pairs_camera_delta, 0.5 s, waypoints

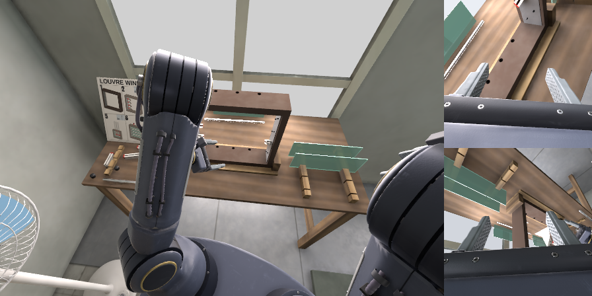R 401 39 445, -27 28 92, -80 47 -38, 81. L -17 23 732, 68 -1 73, 31 91 -27, 84. Base. Camera 750, 0 -62 -78

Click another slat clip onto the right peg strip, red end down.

R: position x=+0 y=+0 z=+0 rotation rx=+0.0 ry=+0.1 rz=+0.0 | L: position x=-146 y=+1 z=+7 rotation rx=-16.4 ry=-13.7 rz=-18.0 grip=+1 | base forward=+0 left=+0 turn_left=+0.0
